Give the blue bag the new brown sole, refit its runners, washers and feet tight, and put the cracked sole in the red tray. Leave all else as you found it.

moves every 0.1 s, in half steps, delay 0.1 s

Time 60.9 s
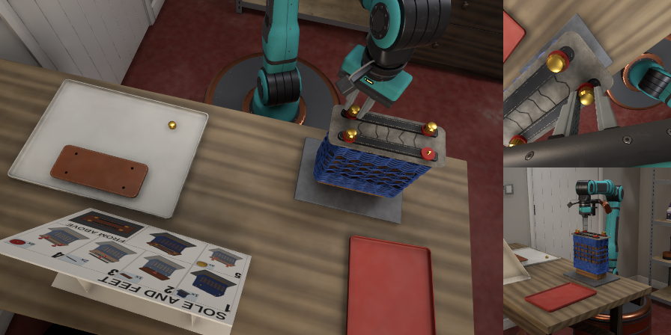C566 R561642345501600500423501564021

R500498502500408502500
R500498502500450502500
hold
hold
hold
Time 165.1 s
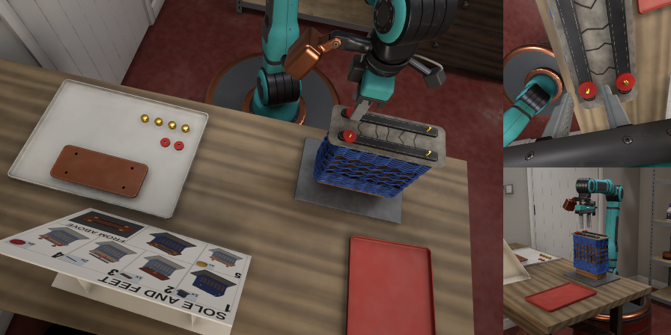C566 R561639345500600500477500403039

hold
R498500501
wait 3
R500508502
R500518502
R501524502
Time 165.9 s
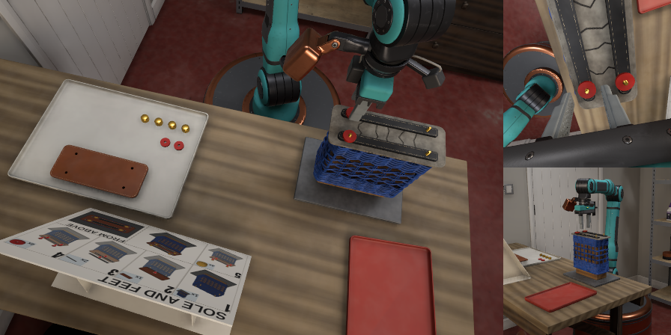C566 R561640345500600500477500403039

R501522502
hold
R500506502
hold
hold
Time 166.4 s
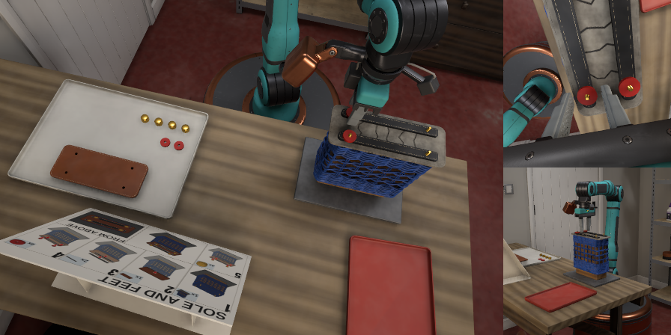C566 R561644345500600500477500403039

hold
R500498502500500500461
hold
hold
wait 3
R500478502
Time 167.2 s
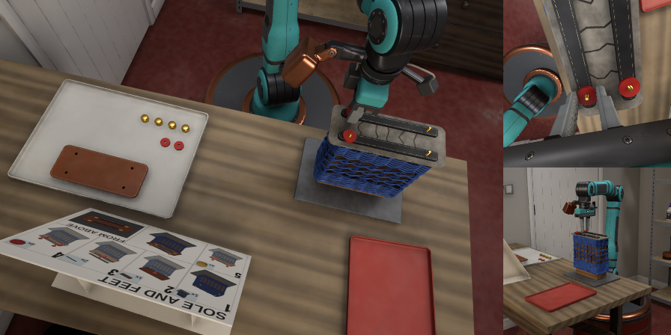C566 R561644345500600500477500403026

R498460501
R478444505
R452444511
R416460516
R386480519
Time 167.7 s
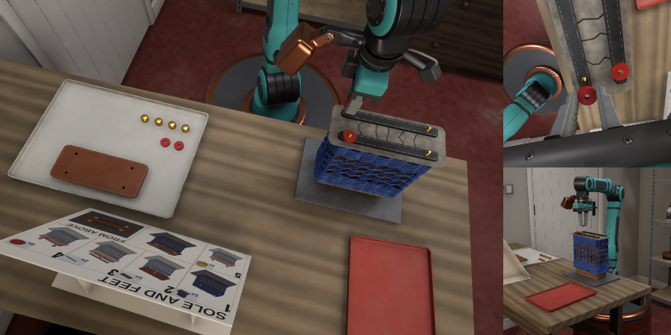C566 R556636345501600500477500403026

R369494521
R362500523
R362506525
R362510525
R360514522
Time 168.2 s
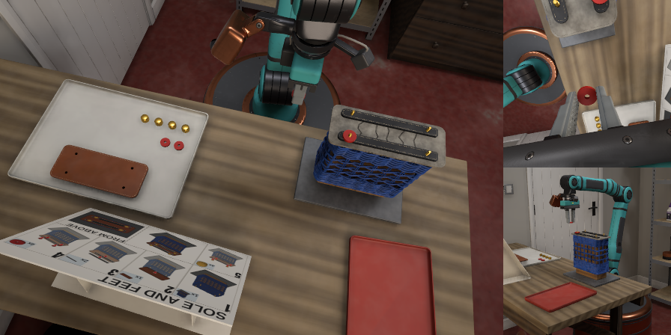C566 R529635349502600500477500403026

R360516522501502504500
R362522523
R364526523
R364532523
R365538522
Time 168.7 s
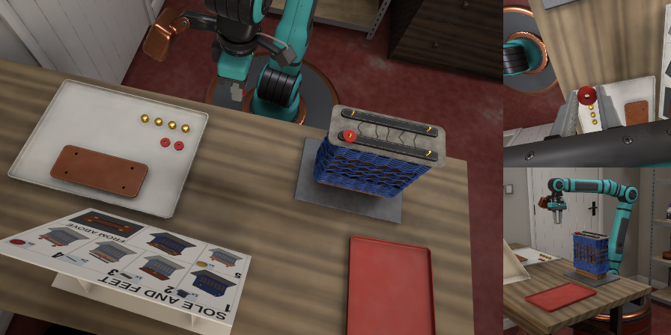C566 R500639353501600500476500403026

R367546522
R371552521
R375562522
R381570522
R388580519500502502500
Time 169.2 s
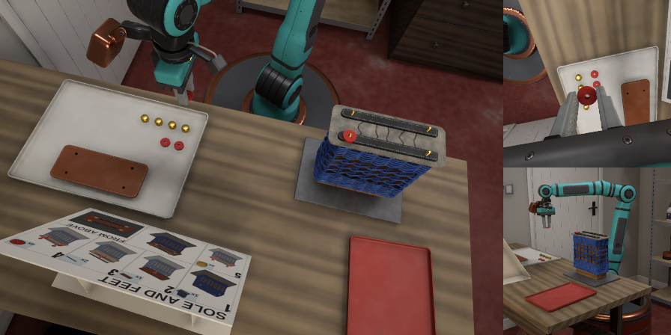C566 R472650357501600500476500403026

R397590517
R405602515
R416610514
R429620513
R444624511
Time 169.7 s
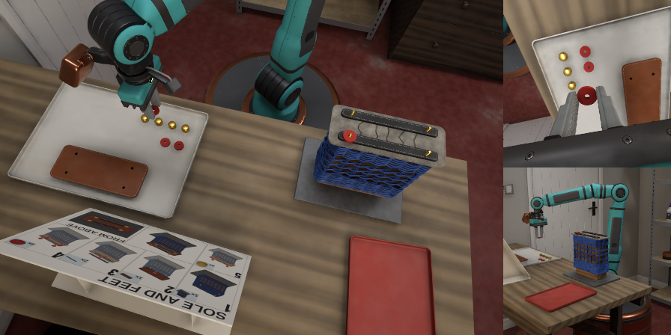C566 R451670359501600500475500403026

R459630508
R471630507
R482620506
R491600504
R498570501
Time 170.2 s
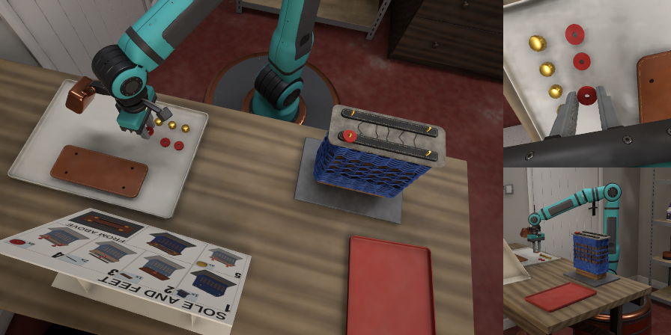C566 R443697361501600500475500403026

R502544500
R502522500
hold
hold
hold
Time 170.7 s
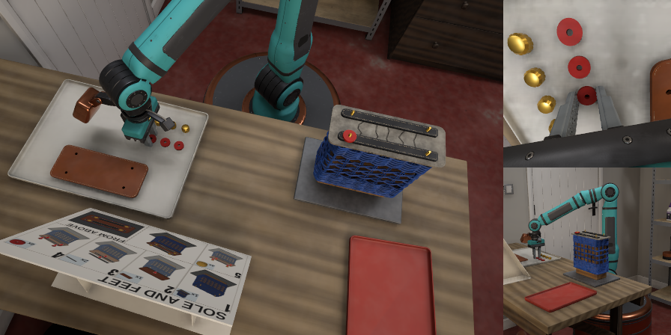C566 R443706361500600500475500403026

hold
hold
hold
R503496503
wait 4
R502498500500500500513
hold
hold
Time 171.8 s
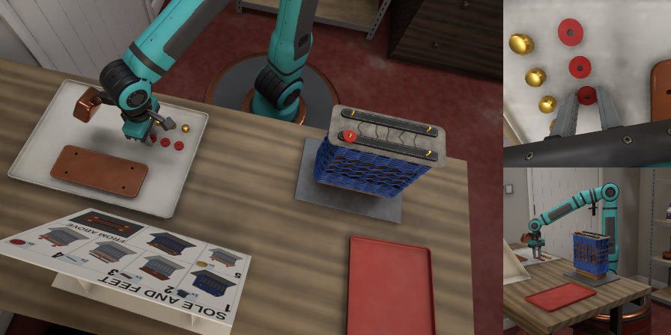C566 R443705361500600500475500403029

hold
R502480500
R504450501
R508416500
R515388500
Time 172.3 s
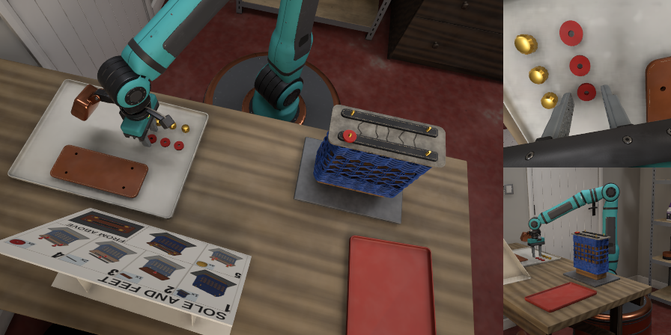C566 R443701360500600500475500403039

R524374496
R537368493
R550372488
R564376485
R577386480
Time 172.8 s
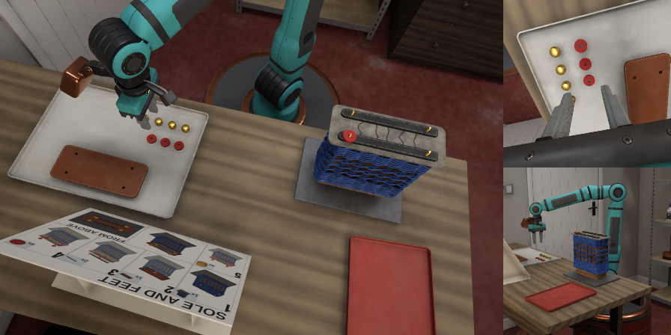C566 R450675359500600500475500403039

R588394477
R599406475
R608414474
R615426471
R621436471500498498500
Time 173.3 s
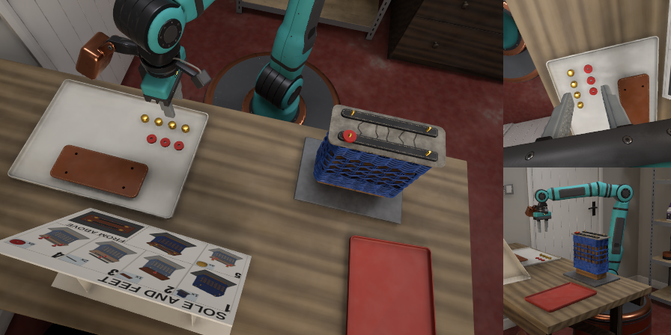C566 R469654354499600500475500403039

R626446468
R628452466
R630460467
R632466467
R633470465
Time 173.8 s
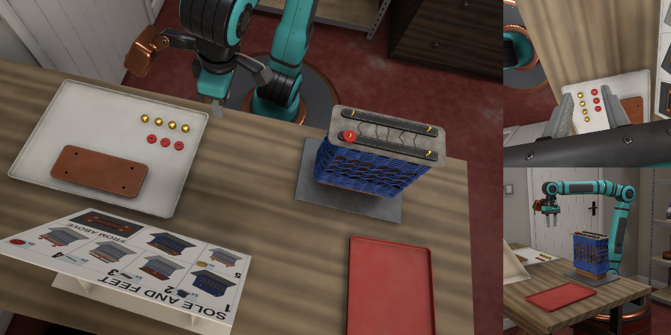C566 R496643347499600500476500403039

R633476465
R635480464
R635486464
R635490464
R635494464499498498500
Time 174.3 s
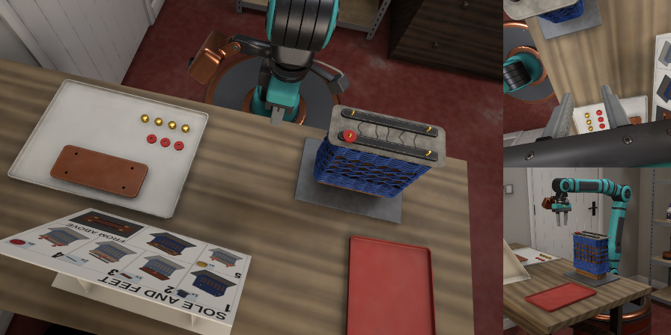C566 R525638340499600500476500403039

R634496466
R632496467
R619502470
R597508475
R566510482
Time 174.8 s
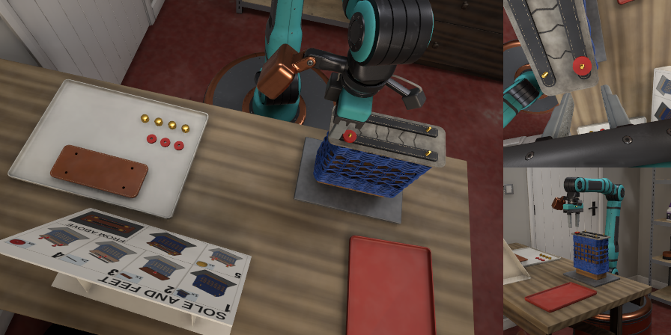C566 R549638333499600500477500403039

R535508490
hold
R504502501
hold
hold
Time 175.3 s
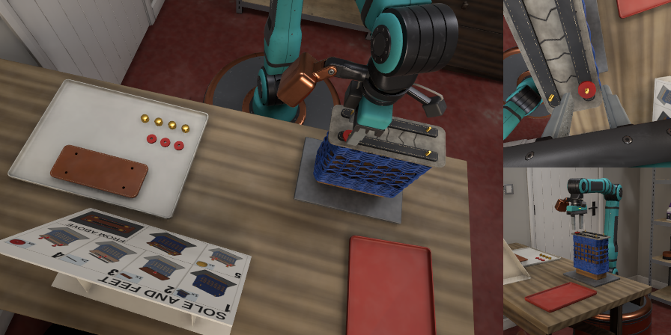C566 R558639331500600500477500403039

hold
hold
R500498502
R498498501
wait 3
R500508502
R500520502
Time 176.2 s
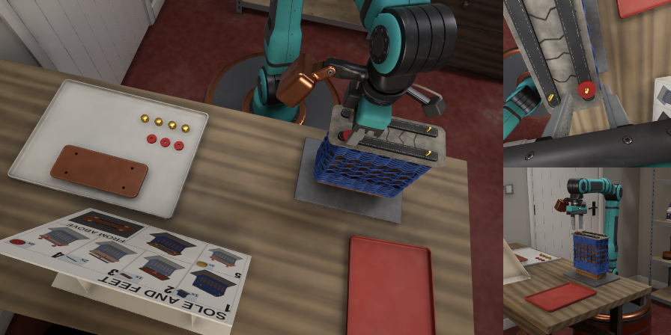C566 R558639331500600500477500403039

R500524502
R501522502
R501514502
hold
hold
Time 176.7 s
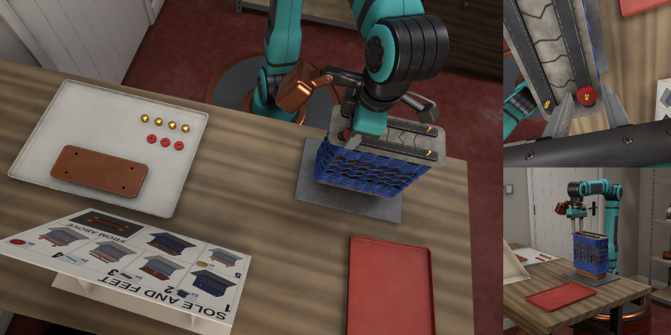C566 R558644331500600500477500403039

hold
R500498502500500500461
hold
hold
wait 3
R500480502
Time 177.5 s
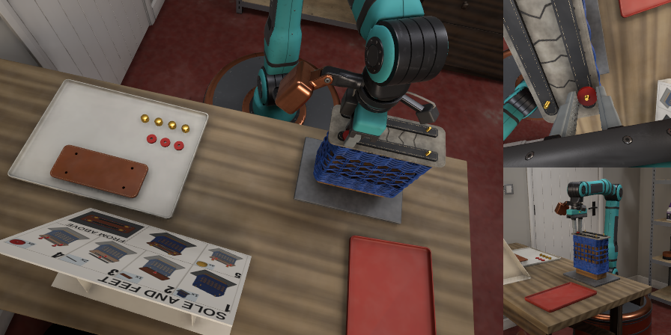C566 R558644331500600500477500403026

R495462503
R477446509
R453444515
R419458525
R393478533
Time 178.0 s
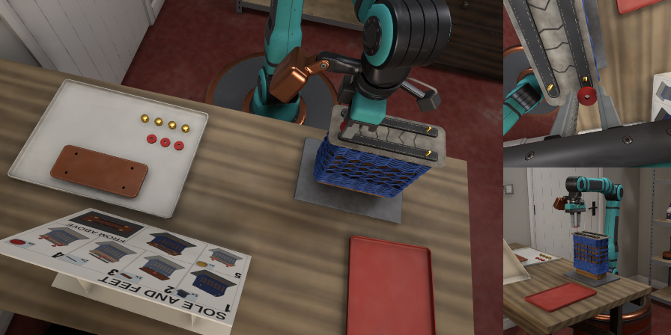C566 R555637332500600500477500403026

R375492537
R368498539
R367504539
R367508539
R367510539
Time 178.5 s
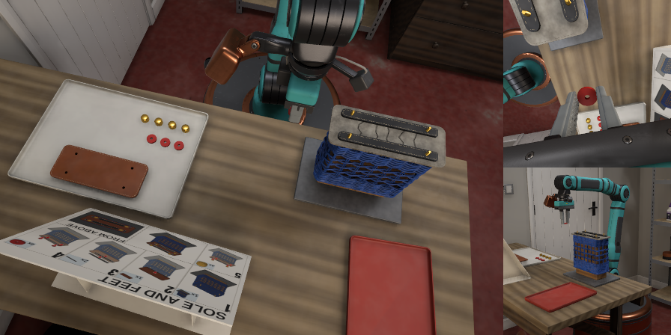C566 R527635339501600500477500403026

R367512539
R367516539
R367520539501502502500
R369524537
R369528537
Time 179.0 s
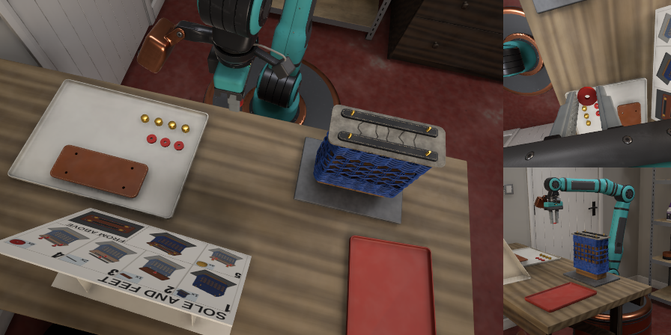C566 R498638346501600500476500403026

R371534538
R371540538
R375546537
R378554535
R382562536
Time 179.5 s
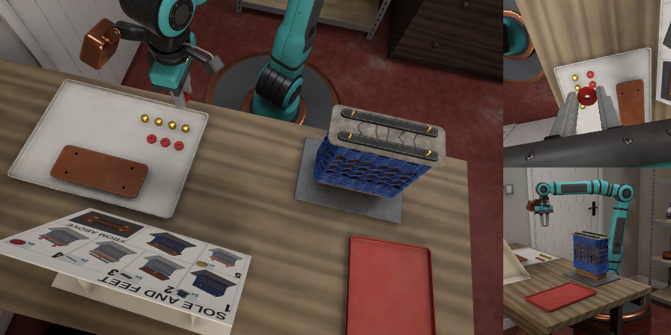C566 R474645352501600500476500403026

R386570535
R393578533
R400588530
R409598526500502502500
R418606523
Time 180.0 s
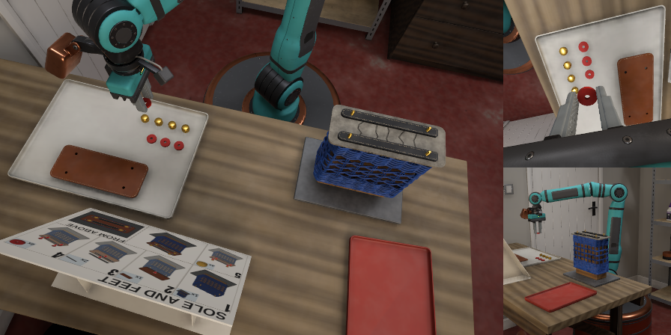C566 R448662359501600500476500403026

R433616520
R446622517
R461628515
R473626510
R484614506
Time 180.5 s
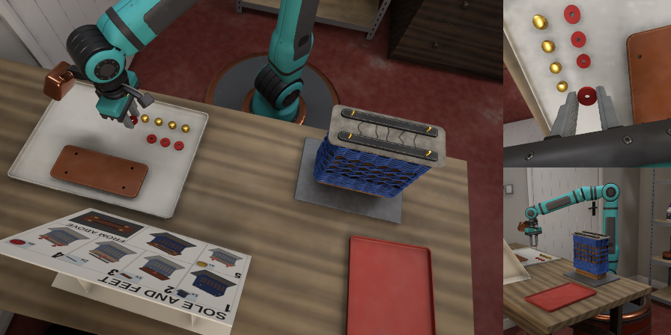C566 R435688363501600500475500403026

R491594504
R497566503
R500542502
R502520500
hold
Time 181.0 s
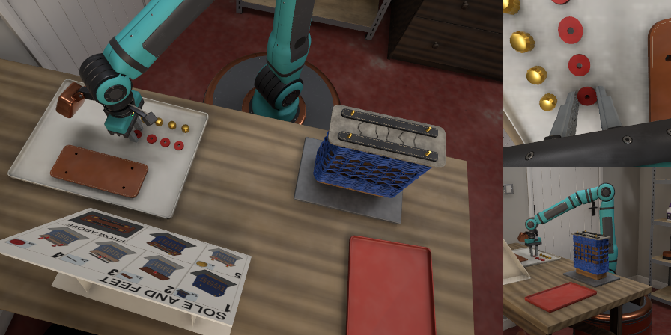C566 R433705363501600500475500403026

hold
R501498502
hold
hold
R501498502500500500510
R501498502500500502508
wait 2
